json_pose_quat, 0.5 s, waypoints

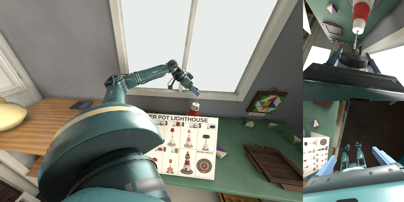R 403 -105 442, 0 0 -100, 0 -100 0, 110. L 533 471 322, 67 -36 -65, 47 88 -1, 67. Base. Head 65 31. Camera 67 82 582, 36 78 -52, 91 -42 0
{"right": {"position": [0.403, -0.105, 0.442], "rotation": [0.000, -1.000, 0.000, 0.000], "gripper": 0.110}, "left": {"position": [0.533, 0.471, 0.322], "rotation": [0.404, 0.218, 0.882, -0.106], "gripper": 0.067}, "base": [0.000, 0.000, 0.000], "head": [1.141, 0.546]}

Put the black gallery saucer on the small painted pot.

{"left": {"position": [0.573, 0.451, 0.303], "rotation": [0.558, 0.196, 0.793, -0.146], "gripper": 0.062}}
